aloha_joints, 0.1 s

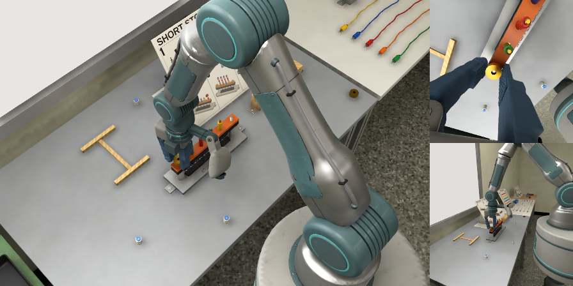R joints -5 37 121 -2 22 -102, 481 41 102, 0 -1 -100, -94 -33 0, 26. Torso joints 276. Camera -98 416 1187, 43 -36 -82, -64 -77 0
[-0.096, 0.638, 2.120, -0.028, 0.381, -1.785, 0.29, 0.276]

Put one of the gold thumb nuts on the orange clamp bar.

[-0.108, 0.635, 2.129, -0.007, 0.365, -1.279, 0.00, 0.276]
